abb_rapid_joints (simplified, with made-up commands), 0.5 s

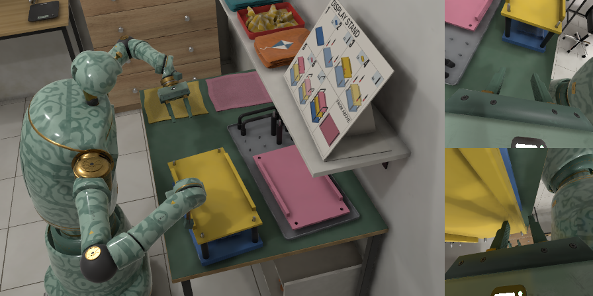R joints 101 94 -74 128 -73 88 -91, 393 -273 140, -7 68 -73, -99 -11 -1, 40. L joints 101 66 -73 135 120 -60 2, 451 106 147, 12 -73 -67, -99 -17 0, 53. Torso joints 126. Base. Camera 364 -1288 1237, 12 73 -67, 97 -22 -7
T_ROB_R: MoveAbsJ [101.1,93.7,-74.3,128.3,-72.9,88.1,-91.5], v10, fine, tool0;
T_ROB_R: g_MoveTo 39.6;
T_ROB_L: MoveAbsJ [100.9,65.6,-73.1,135.4,119.7,-60.5,2.4], v10, fine, tool0;
T_ROB_L: g_MoveTo 53.4;
Set_torso [125.6];
Set_base [0.0,0.0,0.0];

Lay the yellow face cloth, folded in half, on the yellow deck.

T_ROB_R: MoveAbsJ [103.7,92.8,-69.9,126.1,-72.5,94.8,-91.1], v80, fine, tool0;
T_ROB_L: MoveAbsJ [101.9,67.2,-73.7,134.3,123.2,-66.7,0.7], v50, fine, tool0;
Set_base [-0.1,-0.1,0.0];
